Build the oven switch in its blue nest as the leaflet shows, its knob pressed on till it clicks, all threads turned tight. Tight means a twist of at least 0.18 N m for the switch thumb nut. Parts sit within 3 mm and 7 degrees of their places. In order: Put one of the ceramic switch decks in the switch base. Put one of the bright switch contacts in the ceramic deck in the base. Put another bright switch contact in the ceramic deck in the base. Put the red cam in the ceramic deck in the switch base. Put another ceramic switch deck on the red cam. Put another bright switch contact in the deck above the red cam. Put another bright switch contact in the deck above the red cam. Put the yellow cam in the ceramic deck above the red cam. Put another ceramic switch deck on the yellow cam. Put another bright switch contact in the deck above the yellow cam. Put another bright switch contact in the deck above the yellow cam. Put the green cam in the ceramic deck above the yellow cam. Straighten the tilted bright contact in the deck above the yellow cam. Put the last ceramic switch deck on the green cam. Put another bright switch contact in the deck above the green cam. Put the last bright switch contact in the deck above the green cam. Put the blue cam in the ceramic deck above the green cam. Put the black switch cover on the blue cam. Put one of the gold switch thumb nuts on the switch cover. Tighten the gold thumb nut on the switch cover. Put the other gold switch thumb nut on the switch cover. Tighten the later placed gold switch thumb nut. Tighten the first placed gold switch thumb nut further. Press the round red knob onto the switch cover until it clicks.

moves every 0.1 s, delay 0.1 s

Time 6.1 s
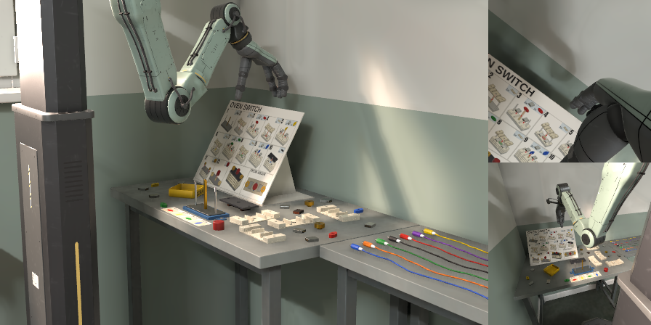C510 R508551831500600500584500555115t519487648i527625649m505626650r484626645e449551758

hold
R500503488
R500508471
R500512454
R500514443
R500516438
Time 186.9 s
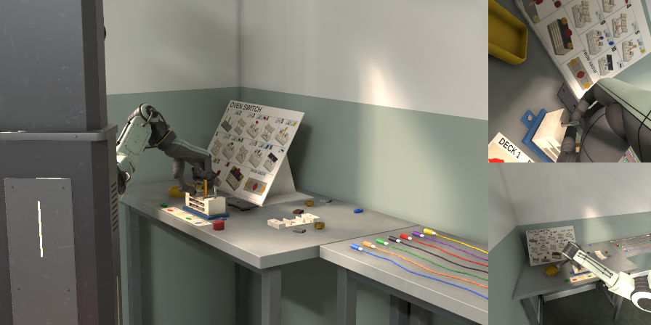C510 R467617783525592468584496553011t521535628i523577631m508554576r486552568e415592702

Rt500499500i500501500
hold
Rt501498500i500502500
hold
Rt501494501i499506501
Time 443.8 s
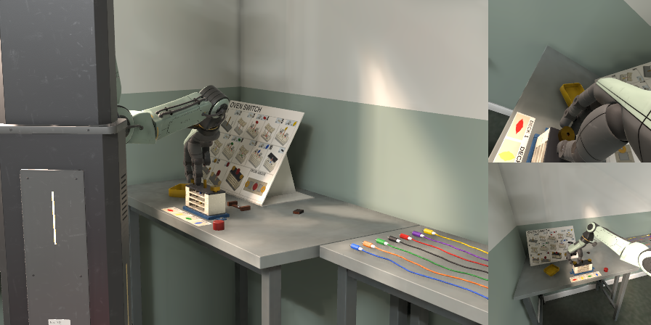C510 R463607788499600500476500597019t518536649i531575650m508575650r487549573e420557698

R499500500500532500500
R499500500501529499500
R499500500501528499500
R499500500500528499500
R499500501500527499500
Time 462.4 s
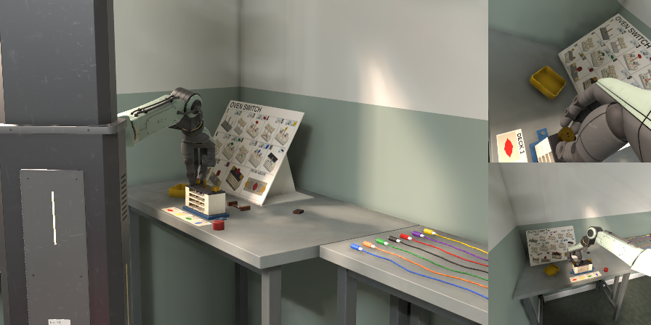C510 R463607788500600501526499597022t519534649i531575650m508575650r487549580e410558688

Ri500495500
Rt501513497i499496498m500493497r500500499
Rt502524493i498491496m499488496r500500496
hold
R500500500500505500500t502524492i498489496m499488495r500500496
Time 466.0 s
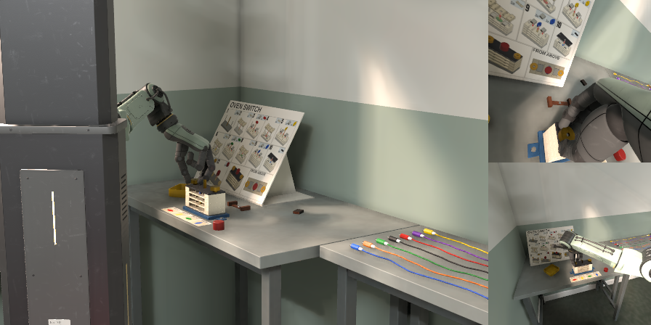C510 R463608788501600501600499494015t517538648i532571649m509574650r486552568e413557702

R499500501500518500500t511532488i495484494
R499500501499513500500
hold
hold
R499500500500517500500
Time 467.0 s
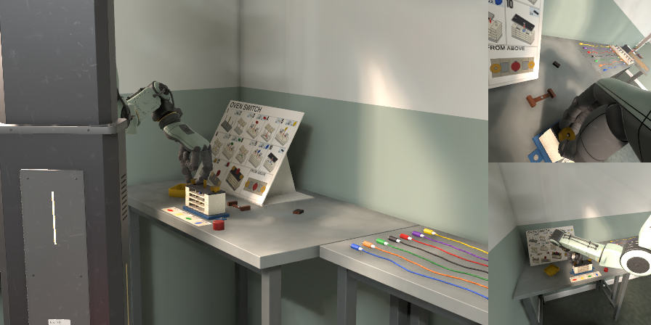C510 R463608788500600500586500449016t517538648i531571650m509574650r486552568e416553716

R499500500t507517495i498492497m499490496
Rt499500500i500499500m500499500
Rt499500500i500501500m500501500
R499500500t500499500
Rm500500499
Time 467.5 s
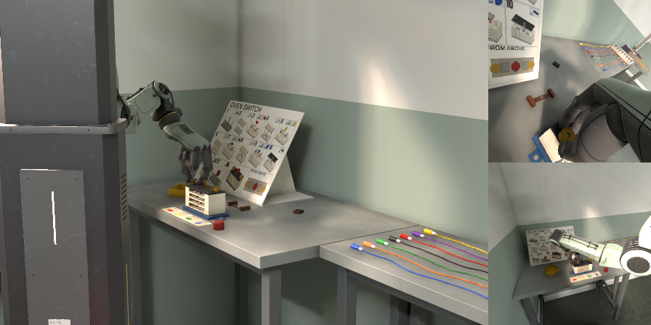C510 R463607789500600500586500449019t516536648i532573650m509576650r486552568e416553716

Rt501499500i499500500
Rt501495500i499504500m500504500r500500501
Rt502496500i499507500m500505500r500498505
Rt502498500i499507499r501497508
Rm500501500r501497508
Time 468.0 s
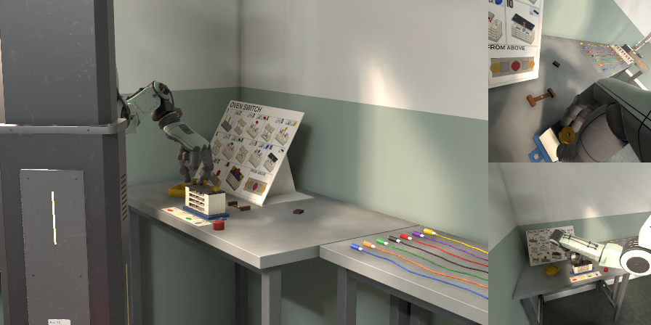C510 R463607789500600500586500449029t518532648i531579650m509581650r486550571e416553716

R500500500500490500500t501499500i500502500m499500500r500499506
R500500500500471500500r500500504
R500500499500459500500i500499500
R500500498501457500500
R500500499501459500500
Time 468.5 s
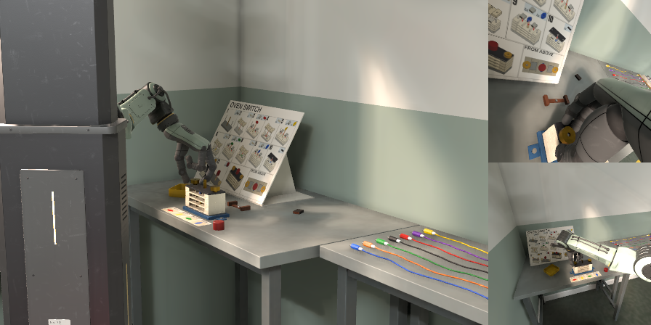C510 R463608789499600499600500491031t519531648i530581650m508581650r487549579e414556706

R500500499501463499500
R500500500501467499500
R500499500501469500500
R500499500501471500500
R501500499501472500500
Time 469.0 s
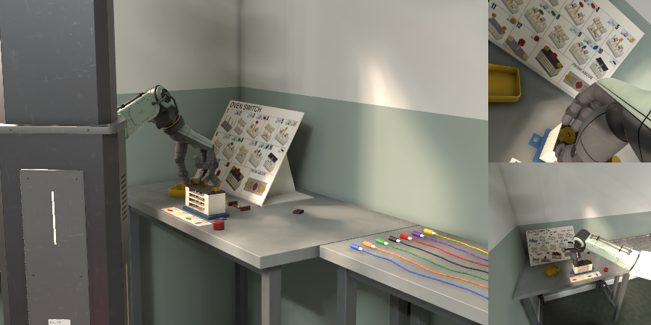C510 R463607788500600500584500554031t519531648i530581649m508581650r487549579e410558689

R501500499501473500500
R500500500501474500500
R500500500500475500500
R501500500500474500500
R501500500500474500500
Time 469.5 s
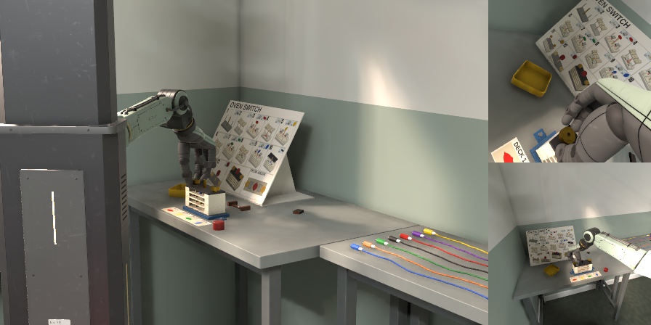C510 R463608788500600500548500588031t519531648i530581649m508581650r487549579e409558686

R501500500500480500500t500502500i500498500m500497500
R500500499500490500500t500504500i500497500m500495500
hold
Rt500503500i500497500m500495500
Rt500503500i501497500m500495500
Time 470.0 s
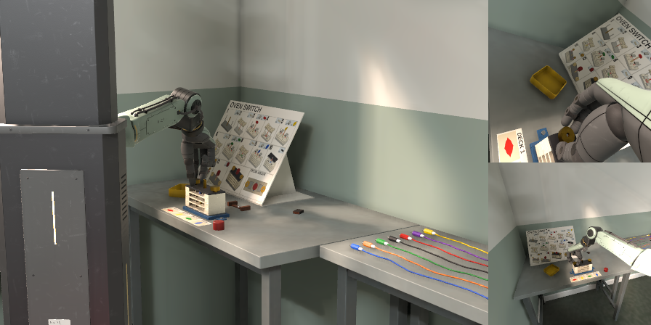C510 R463607788500600500525500597024t519534648i530578649m508577650r487549579e410558688

Ri501497501m501500500
Rt500499500i500497500m500501499
R500500500i500495500
Ri500494500
Rt501512497i499495498m500494498r500500499
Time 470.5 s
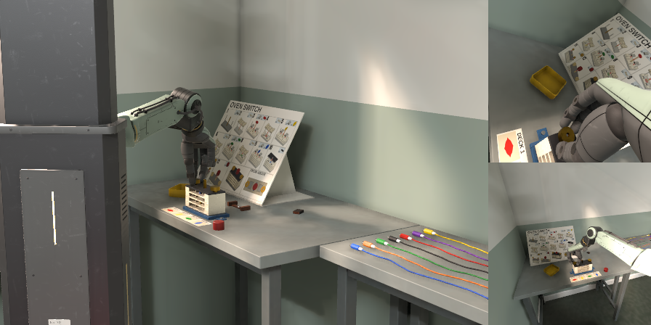C510 R463607788500600500525500597022t519534649i531574650m508577650r487549579e410558688

Rt502520495i498492497m500490497r500500496
Rt501516496i498494497m500493498
R500500500500506500500t501518495i498491497m500492497r500500496
R500500500500517500500t502521493i498489496m499490496r500500497
R500500500500524500500t502523492m499489495r500500497
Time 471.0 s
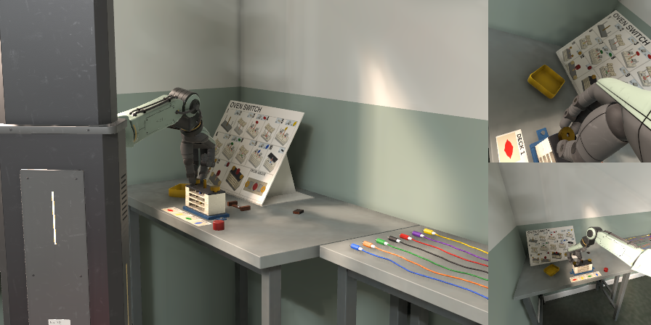C510 R463607788500600500532500595018t519537648i531573650m508575649r487549574e410558688

R500500500500527500500t504522493r500501497
R500499500500527500500t506521493r500501497
R500499500501519500500t509524492i498489496m500487495r500501497
R501499500t511527490i497488495m500484493r500501497
R501499499500502500500t513530488i497487495m499483492
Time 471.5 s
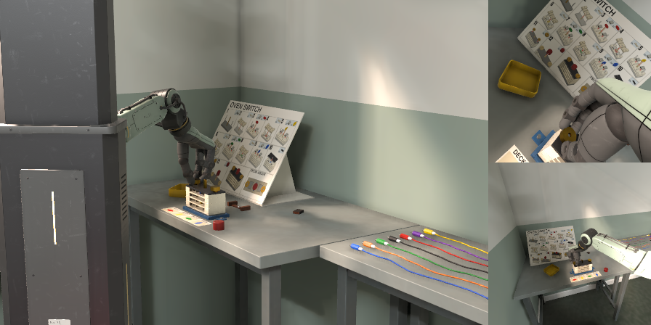C510 R463608788500600501567500574015t512539647i531570649m508576649r487550570e408558685

Rt514531488m499482492r499501498
hold
R501499500500508500500t515530488m499482492r500501499
R501499500500517500500
R501499500500515500500
R501499499499508500500t518531488
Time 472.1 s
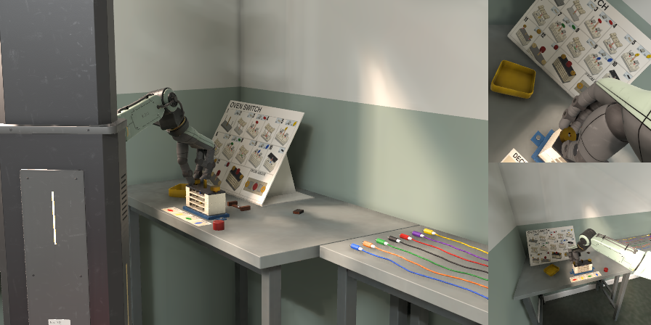C510 R463608788500600501575499566014t511539647i532570649m508576649r486552567e409558686

hold
Rt521531488m498480491
Rt517528490i497489496m499482492
Rt509513497i498495498m500492497
Rt499500500i499500500m501500500
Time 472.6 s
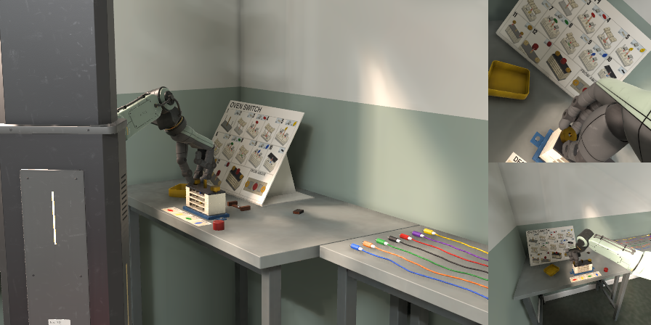C510 R463608789500600500579500561014t511539647i532569649m508576650r486552567e409558687

Rt500499500i500501500
R502499499500501500500m500501500
Rt502499500i500501500
Rt501499500i500501500m500502500
R500500499t501497500i499504500m500503500
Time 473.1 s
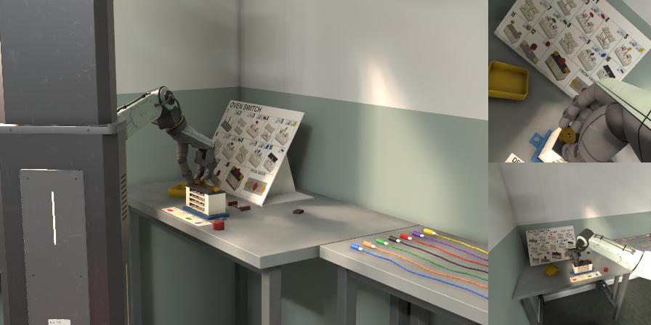C510 R463607788500600501580500561020t510536647i533572649m508578650r486552567e409558687

Rt501497499i499503499m500502500
Ri499503499m500500499
Rt500499500i500501500m500499500
R500500500500492500500t504498501i500504501m500501500r500498505
R500501500500481500500t506498502i500504501r500498506
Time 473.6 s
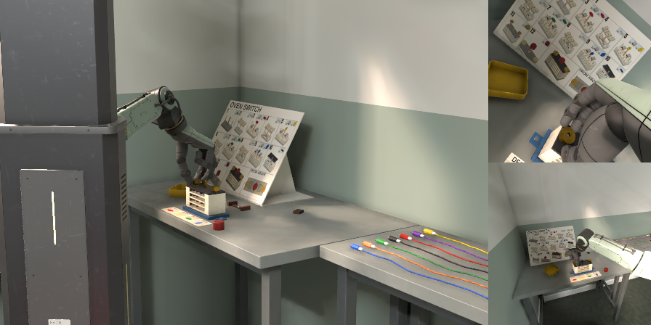C510 R463607788500600500579500562026t511533647i532576649m508580650r486552567e409558687

R500500500500481500500t508501502i499500501m500497500r500497512
R500499500500490500500t505504501i499497500m500495500
Rt503505500i499496500m500495500
R500500500t501505500i500495500m500495500
Rt501499500m499500500
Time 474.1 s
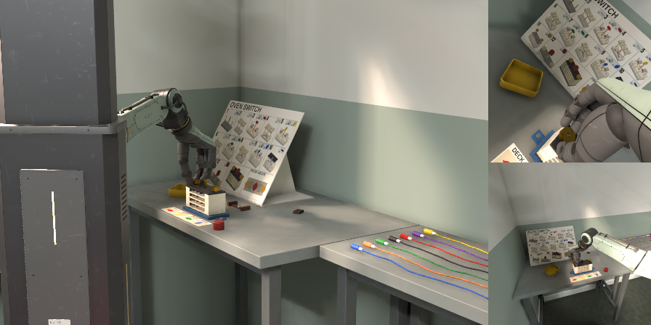C510 R463607788500600500564500577022t519535649i531576650m508576650r487548580e409558686

Rt501505499i500498500m500497499r500500499
Rt502519494i499493497m499491496r500501497
Rt503525492i498490496m500488495r500500496
R500500500500506500500i498490496r500500496
R500500500500517500500t503525492i498488496m499487495r500500497
R500500500500525500500t503523492i498489496m499488495r500500497
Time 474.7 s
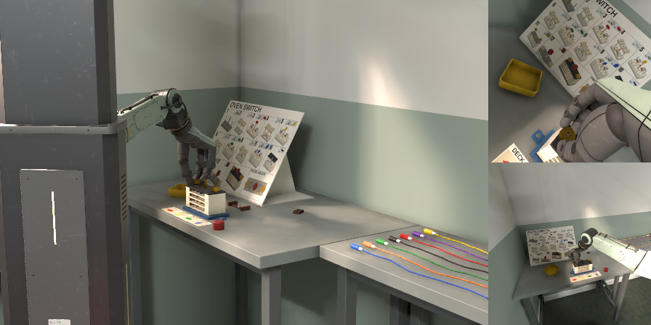C510 R463608788500600500567500574018t519537648i531574649m508575650r487548576e409558686

R500500500500528500500i498490497r500500497
R500500500500528500500t506526491i498489497m499485494r500501497
R500499499500518500500t508529489i498488496m499483493r500501497
Rt508532487i497487495m499481491r500501497
Rm499480491r500501497
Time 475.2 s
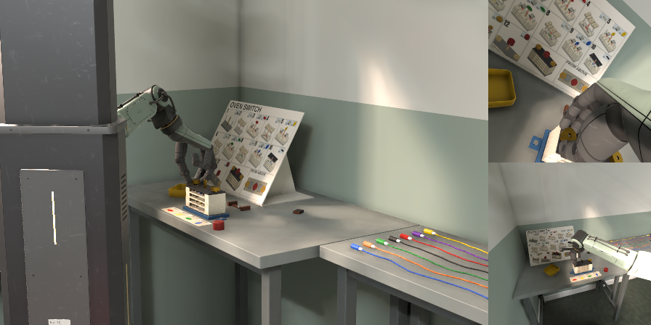C510 R463608789500600501592499539016t517538648i531571649m508576650r487549571e410558691

hold
Rt506524492i499491497m499485494r500501499
Rt502508498i500497499m499495498r500500501
Rt500499500i500501500m499500500r500499501
Rm500501500
Ri499501500
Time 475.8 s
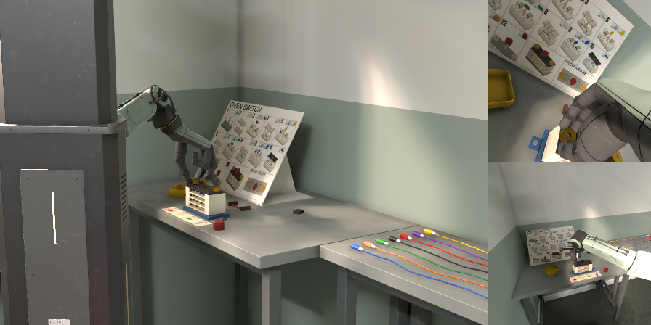C510 R463607789500600501592500538020t517536648i531573649m508578650r487550569e411558691

Rt500500499m500501500
Rt500498500i500502500m500503500
R500500500500500500500
R500500500500498500500m500501500
R500500500500487500500t501497500i500504500m500501500r500499503
R500500499500476500500i500505500r500499507
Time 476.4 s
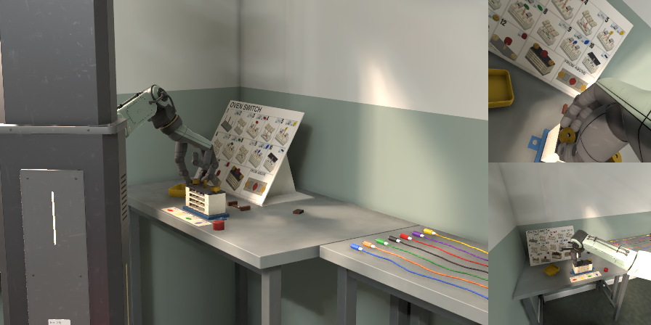C510 R463607788500600500592500539025t517534648i531575649m509581650r486549569e411558691

R500500499500472500500t502498500r500499507
R501500500500472500500t502499501r500500506
R501500500501479500500t501502501i500497501m500495500r500500504
R501500500501491500500t501504501m500494500
R500500500500498500500t500505500i500496500m500494499
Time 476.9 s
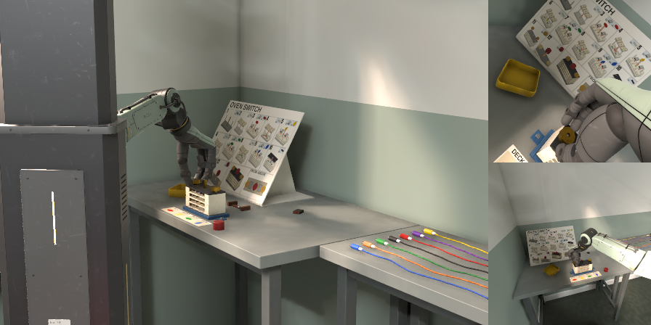C510 R463607788500600500565500576029t519532649i531580650m509580650r487548578e409558686

Rt500505500i500494500m500494500
Rt500501500i500494500m500499500
Ri500497500
Rt501515496i499495498m499493497r500500499
Rt503525492i498490496m499487495r500500496
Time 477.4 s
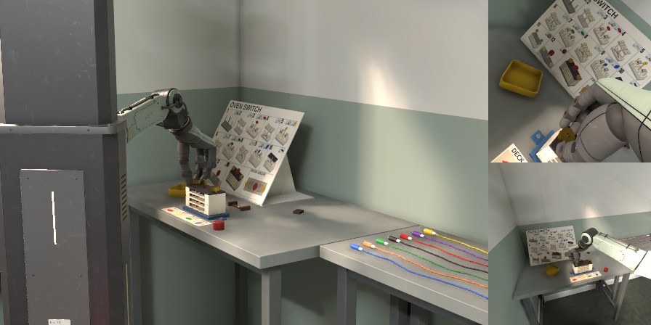C510 R463607788500600500564500577021t519534649i531574651m509575651r487548579e409558686

R499500500500506500500t503527491i498489496m499487494
R500500500500517500500i498488496m499486494r500500496
R500500501500525500500t505529490i498487495m499485493r500500497
R500500500500529500500t506532488i497485494m499483492r500500497
R500500500500528500500t509535486i497485494m499481491r500501497
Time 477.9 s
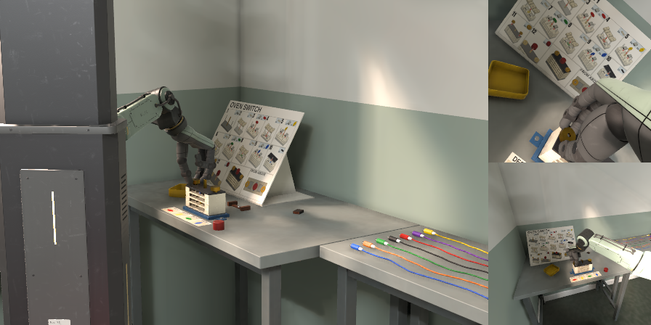C510 R463608788500600500582500557017t515537648i531572649m508575650r487548574e409558687

R500500499500518500500r500501497
Rt513535486r500501497
Rt514535486m498479491r500501497
hold
R501500499499502500500
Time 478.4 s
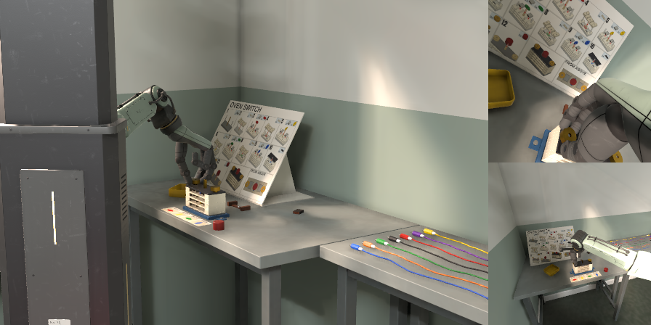C510 R463608789500600501592499538016t513538648i531571649m508576650r487550569e410558691

R501500499499511501500t514535486r500502499
R500500499500518501500
R500500499500513500500
R500500498500505500500t515535486
hold
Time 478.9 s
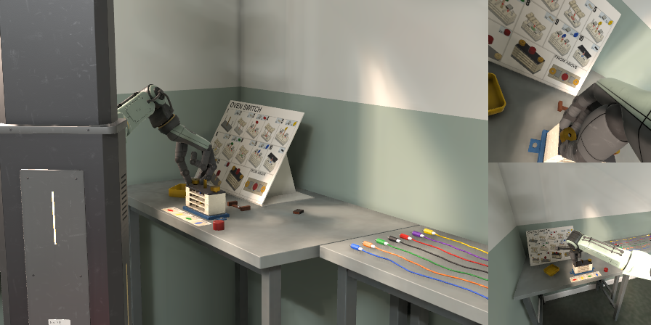C510 R463608789501600500598499522016t514538648i531571649m507576650r486552567e411557695

hold
R500500499500517501500
R500500499500531501500
R500500500499523500500t514535486i496484494
hold
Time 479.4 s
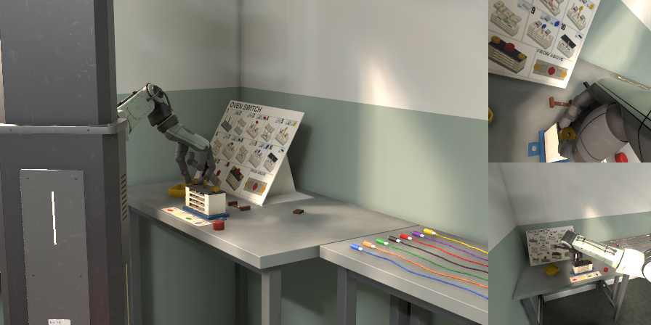C510 R463608788500600501600500495016t518538648i531573650m507574650r486552567e413557700

R500499500500502500500
hold
hold
R500500501500517501500
R500500500500531501500
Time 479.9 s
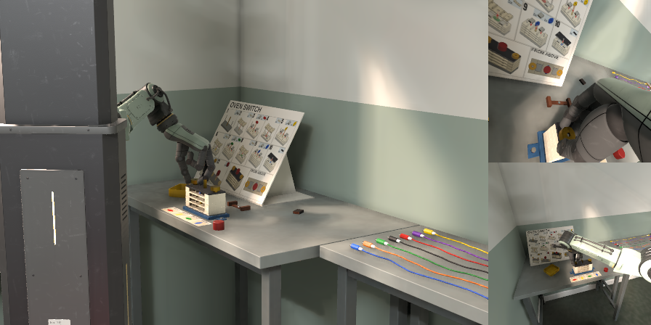C510 R463607788500600501599500489017t519538649i531573650m507574650r486552567e413557703

R499500500499523500500
Rt502532486m500481490
hold
Rt499531487
Rt499525491i498488496m500484493
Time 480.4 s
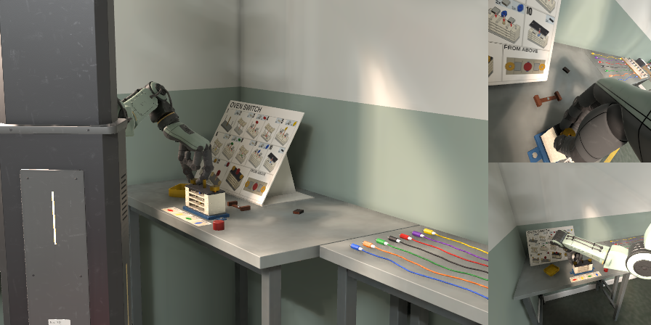C510 R463607789501600500593500463013t526540648i530571649m506574650r486552567e415555712

Rt500510497i499495499m500494498
Rt501500500i500501500m501500500
Rt500499500m501500500
Ri500500499m500500499
Rt500500499i500500499m499500499
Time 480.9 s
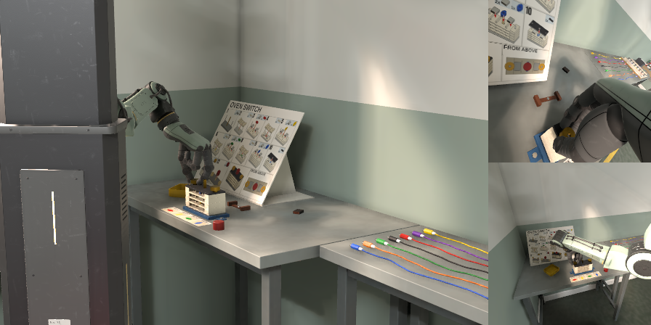C510 R463607789501600500593500463018t527538649i530574650m507576651r486552567e415555712

R499500500500500500500t500498499i499501499m499502499
Rt498494500i499504500m500504500r500499503
Rt495494500i500505500m501504499r500499506
Rt494497501i500505501m502502500r500499506
R500500500500498500500t496498501i501503501m501501500r500499506
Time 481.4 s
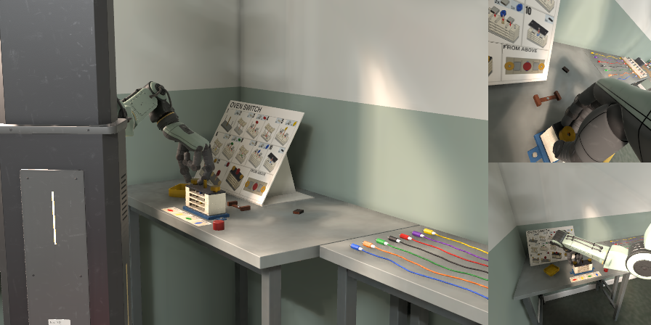C510 R463607788501600500593499463028t523533648i530579649m507581650r487551572e415555712

R500501500500484500500t497499500m501501500r500498505
R500501500500467501500r500498505
R500500498500460500500
R500500498501462500500
R500500500501464500500i500500499
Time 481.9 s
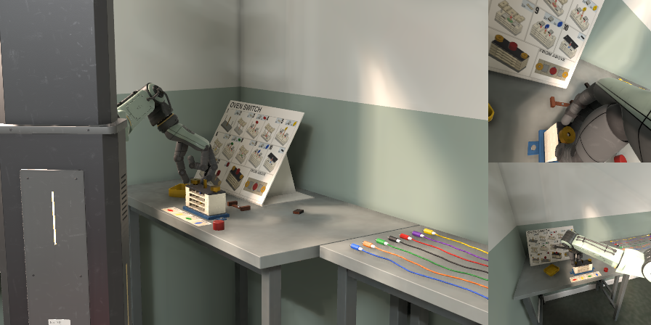C510 R463607788500600499600500509031t520532648i531581650m508582650r487548579e413557701

R500500501501466500500
R500500500501469500500
R501499499501471499500
R501499499501472499500
R500500500501475500500m500499500
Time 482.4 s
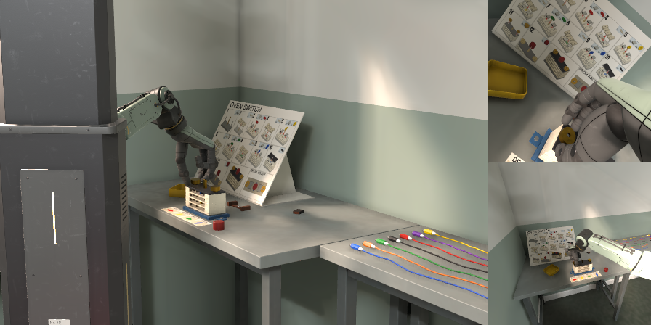C510 R463607788500600500577500564031t520532648i531581649m508582650r487548579e409558687

R500499501501485500500t500504500i500497500m500496500
R501499500m500496500
Ri500497500m500496500
Rt500498500i500497500m500496500
R500500500500500500500i500497500m500496500
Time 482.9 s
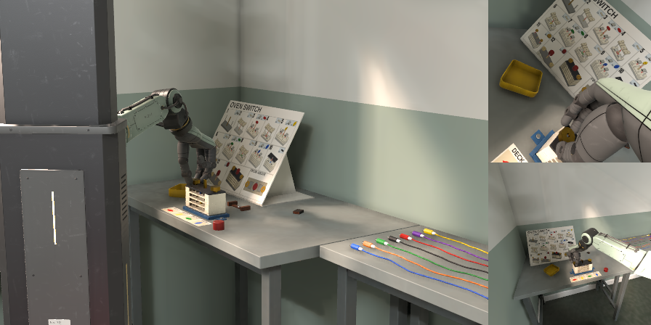C510 R463607788500600500564500577024t520535648i531578649m508577650r487548579e408558685

Ri500497500m500501500
Ri500497501m500501500
Ri500497501
Ri500495500
Ri500493500
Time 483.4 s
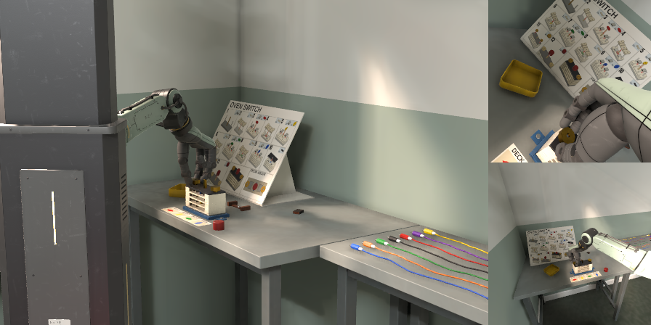C510 R463607788500600500564500577024t520532648i531574651m508577650r487548579e408558685

Rt500507499i499496499m500496499
Rt502520495i498490496m499490496r500500497
Rt503531489i497485493m499485493r500500496
R500500499500502500500t502524492i498487495m499489495
R500500500500511500500t502520493i498489495m500491496r500500497
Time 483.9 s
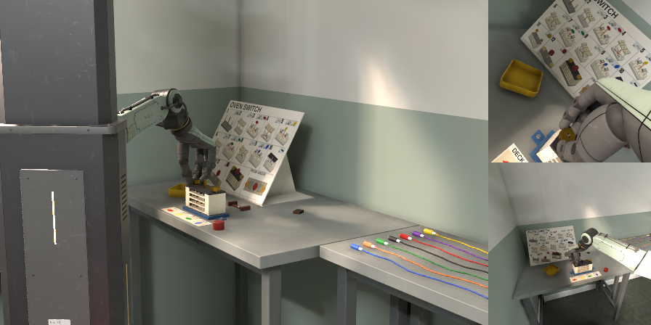C510 R463608788500600500564500576016t520537648i531571650m508574649r487548576e408558685

R500500500500521500500t502520494r500500497
R500500500500527500500i497489496r500500497
R500499500500530500500t505519494m500490496r500501497
R500499500500524500500t508523493i497488496m499487495r500501497
R501499499500512500500t511526491i497487495m499485494r500501497
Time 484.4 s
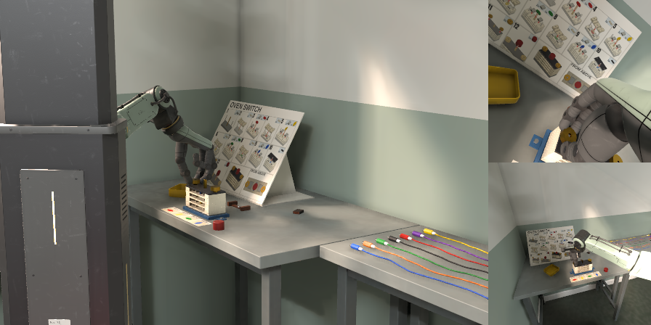C510 R463608789500600501590499543016t512538647i531569649m508576649r487549571e410558689

Rt514529489i497486494m499482492r500501497
Rt515530489r500501498
Rt516529489r500502499
Rt508515496i498493498m499491497r500501500
Rt499500500i499500500m499500500r500499501
Rt500499500i500501500
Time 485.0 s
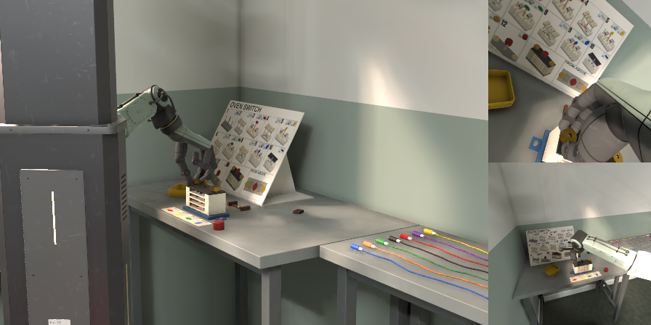C510 R463607789500600501592499538016t511538647i532569649m509577650r487551568e411558691

Rm500501500
Rt501500500i500501500
Rt501499500i499501500m500501500
Rt501497500i499503500m500503500
Ri499503499m500502499
hold
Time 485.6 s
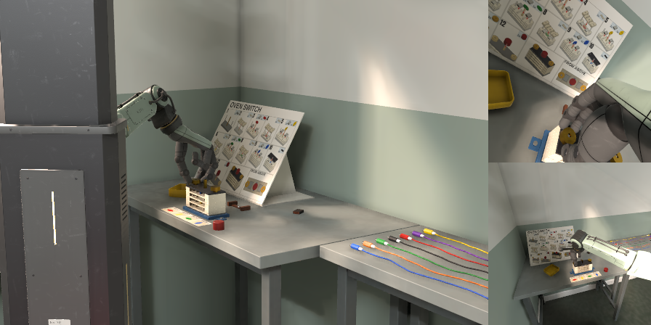C510 R463607789500600501593499537022t511535647i532573650m508579650r487550569e411558691

Rt500501500m500499500
R499501500499493500500t502499501i500504500m500500501r500499503
R499501500499480500500t505498501i499507500r500499507
R500500499500473500500t506498501i499507500m500501500r500499507
R501499499501472500500t505499501i500503501r500500506
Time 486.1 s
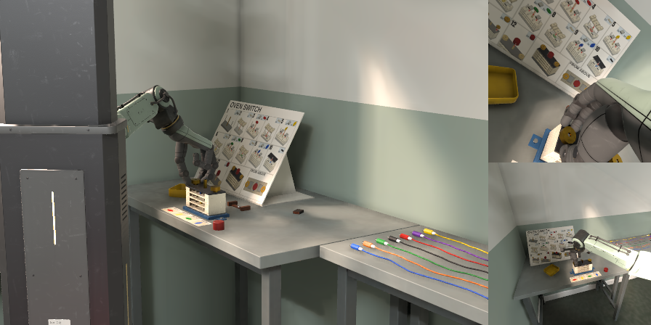C510 R463608788500600499587500550027t514533648i531578649m508580650r487549572e410558689

R501499499501475500500t503501501i500501501m500498500r500500505
R500499500501485500500t502505500i500498500m500495500
R500500501t501505500i500496500
R500500501500499500500t501505500i500496500m500495500
R500500500t500499500i500496500m500501500
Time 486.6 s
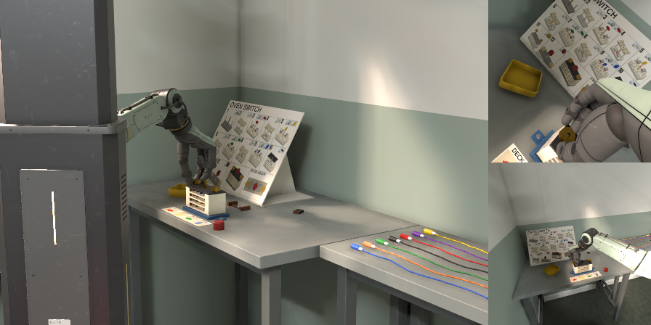C510 R463607788500600501564499577024t519535649i531580650m508577650r487549580e408558685

Ri500496500
Ri500496501
Ri500496500
Ri500494500
Rt500501500i500498500m500499500
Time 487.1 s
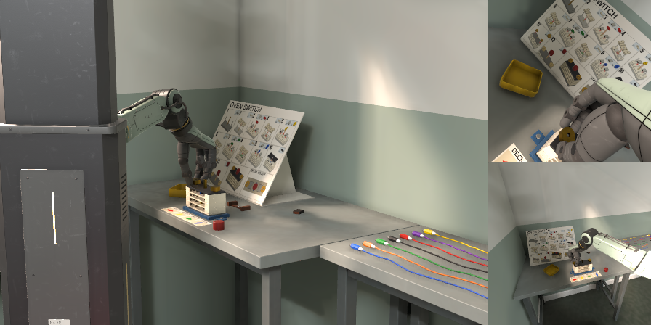C510 R463607788500600500564500577023t519534649i531574650m508578650r487549580e408558685

Rt501513497i499493498m500494498r500500498
Rt502520494i498490496m499490496r500500496
R500500500500502500500t502515496i499492497m499493497
R500500500500511500500t502517495i498491497m500492497r500500496
R500499500500521500500t502520493i498489496m500491496r500500497
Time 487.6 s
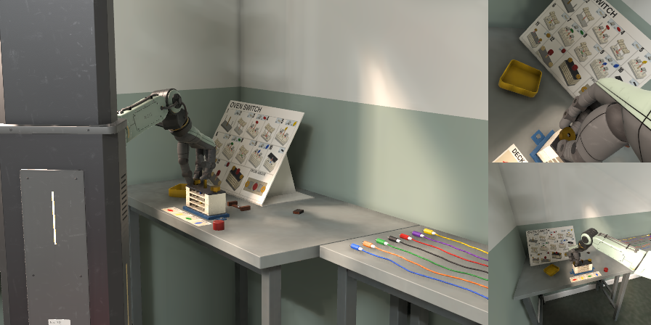C510 R463608788500600500567500575017t519537648i531572650m508576649r487549576e408558685

R500500500500527500500t503522493m500490496r500500497
R500500500500530500500t505521493i498489496r500501497
R500499499500524500500t508524491i497488495m499488495r500501497
R501499499499512500500t511528490i497487495m499485494r500501497
Rt514530489i497486495m499483493r500501497
